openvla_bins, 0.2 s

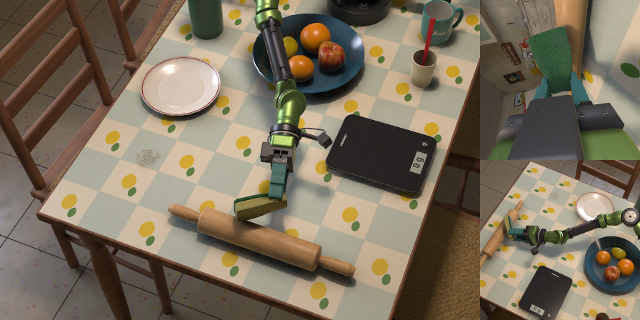R 76 77 1634, -15 93 -34, 9 36 93, 40. Camera 2180, -5 -61 -79

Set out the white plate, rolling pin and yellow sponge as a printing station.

129 121 125 128 128 128 102
